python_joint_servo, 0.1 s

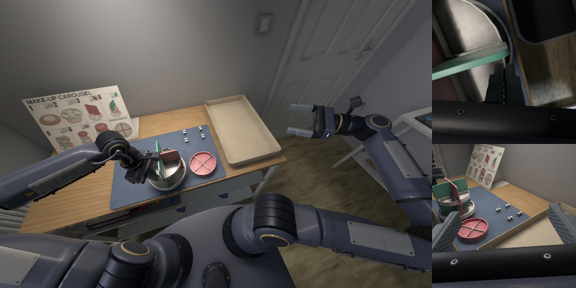R joints -55 -60 -67 101 4 71 98, 323 -405 324, 62 78 -13, 79 -61 6, 110. L joints 50 44 84 121 129 -75 -52, 341 139 140, -8 -19 -98, -93 38 0, 1. Torso joints 484. Base. Camera 41 -23 689, 56 -18 -81, -30 -95 0
right.servo_j([-0.955, -1.050, -1.176, 1.762, 0.067, 1.236, 1.703])
right.gripper.move(0.110)
left.servo_j([0.878, 0.775, 1.473, 2.108, 2.247, -1.307, -0.910])
left.gripper.move(0.001)
torso.move(0.484)
base.move(0.000, 0.000, 0.000)

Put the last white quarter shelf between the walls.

left.servo_j([0.882, 0.781, 1.462, 2.123, 2.226, -1.287, -0.905])
left.gripper.move(0.000)
